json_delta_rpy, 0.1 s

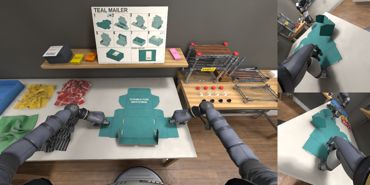R 436 -247 29, 0 11 -99, -2 99 11, 24, tips 16 20 106, 16 74 107, 6 43 74, -10 40 66, -21 39 59. L 428 241 22, 0 -10 -99, -2 99 -10, 24, tips 16 -20 106, 17 -75 108, 6 -43 74, -9 -40 66, -22 -39 59. Base. Head 0 50. Camera 126 -1 735, 64 0 -77, 0 -100 0

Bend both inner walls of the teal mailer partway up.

{"right": {"position": {"x": -0.1, "y": -0.4, "z": -0.9}}}
